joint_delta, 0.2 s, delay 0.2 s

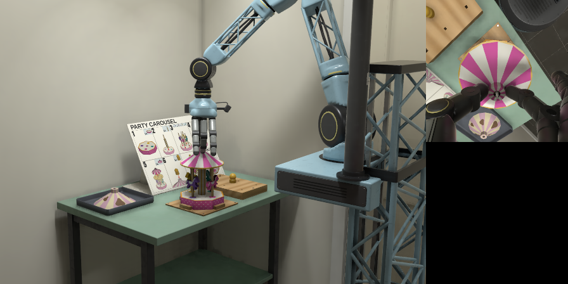R joints 29 21 44 121 -17 45 -109, 572 89 220, -2 4 -100, -71 71 4, 26, tips 0 -26 176, 30 95 176, 0 23 178, -30 105 172. Torso joints 502. Camera -665 1568 618, 61 -76 -19, -78 -63 1

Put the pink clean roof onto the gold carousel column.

R520470516495524526477516t500491500i500517491m500509500r500511493
